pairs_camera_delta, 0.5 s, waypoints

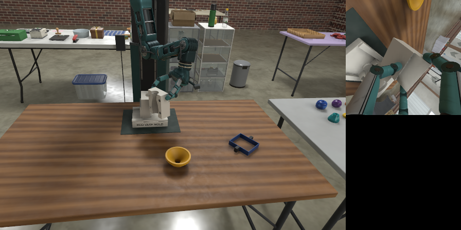R -38 -80 948, -60 79 -13, -48 -48 -74, 70, tips 0 -13 153, 50 29 153, -51 29 153. Base. Camera 623, 5 -84 -54

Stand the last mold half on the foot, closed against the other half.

position x=+11 y=-18 z=+76 rotation rx=-2.7 ry=+23.9 rz=+14.9 grip=-15 thumb thumb_x=+0 thumb_y=+0 thumb_z=+0 index index_x=-16 index_y=-10 index_z=-1 middle middle_x=+16 middle_y=-10 middle_z=-1
